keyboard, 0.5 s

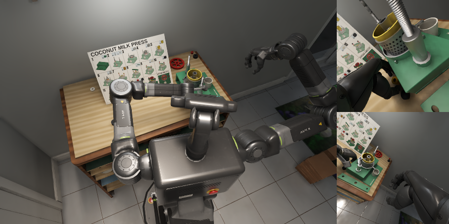R 387 657 680, 0 100 0, -36 0 93, 28, tips 15 25 124, 24 68 125, 7 68 125, -10 40 66, -22 40 59. L 87 938 721, -1 100 0, 22 0 -98, 35, tips 15 -21 124, 24 -72 126, 6 -72 125, -10 -41 66, -21 -39 59. Base. Camera 977, 1 83 55, 100 -1 0

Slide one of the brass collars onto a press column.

L> d1 f5
